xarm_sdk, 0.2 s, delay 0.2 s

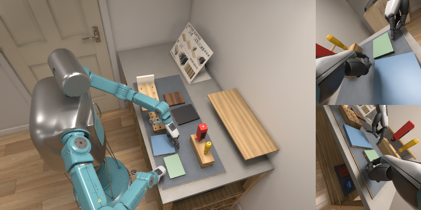R 394 -307 26, 0 0 -100, 87 49 0, 0, tips 32 78 94, 28 106 124, 5 40 64. L 530 -119 60, 1 0 -100, -49 87 0, 0, tips 33 -78 94, 29 -110 121, 5 -40 64. Base. Camera 267 -743 1219, 17 61 -78, 96 -27 0
right.set_servo_cartesian([394.5, -307.3, 26.5, 179.9, -0.2, 119.3])
right.set_gripper_position(0)
right.move_thumb(32.3, 77.6, 94.4)
right.move_index(28.1, 106.3, 124.0)
right.move_middle(5.3, 40.2, 64.1)
left.set_servo_cartesian([529.8, -119.4, 60.2, 179.9, 0.4, -150.7])
left.set_gripper_position(0)
left.move_thumb(33.0, -77.8, 94.5)
left.move_index(28.9, -109.7, 121.2)
left.move_middle(5.3, -39.8, 63.9)
base.move(0.0, 0.0, 0.0)

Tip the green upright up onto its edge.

right.set_servo_cartesian([398.9, -307.5, 23.3, 179.9, -0.2, 119.3])
right.move_thumb(32.9, 78.0, 94.3)
right.move_index(28.4, 110.3, 121.0)
right.move_middle(5.4, 39.5, 64.0)
left.set_servo_cartesian([529.8, -119.5, 60.2, 179.9, 0.4, -150.7])
left.move_thumb(33.2, -77.8, 94.8)
left.move_middle(5.3, -39.9, 63.8)
base.move(0.1, 0.2, 0.0)
